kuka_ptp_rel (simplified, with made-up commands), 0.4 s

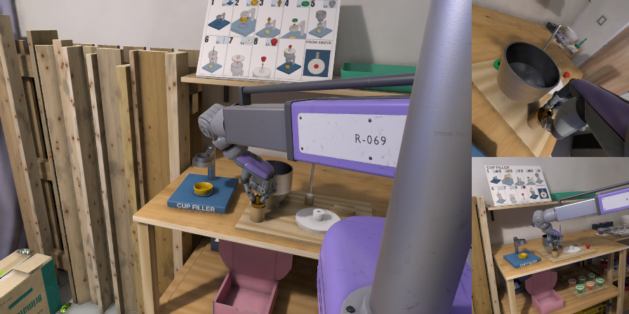R joints -43 78 185 -29 -102 128, 553 337 876, 0 0 -100, 9 -100 0, 11, tips 16 34 122, 23 60 122, 7 60 122, -8 30 71, -17 31 63. Torso joints 711. Camera -269 268 1300, 92 15 -36, 17 -99 3

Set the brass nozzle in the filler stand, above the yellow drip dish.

PTP_REL {A1 -0.58, A2 3.93, A3 -11.8, A4 -1.40, A5 -2.13, A6 -4.37}
GRIP(0.0)
SET_thumb({thumb_x -0.1, thumb_y 1.1, thumb_z -0.6})
SET_ring({ring_x 0.2, ring_y 0.1, ring_z -2.1})
SET_little({little_x 0.7, little_y -0.1, little_z -2.0})
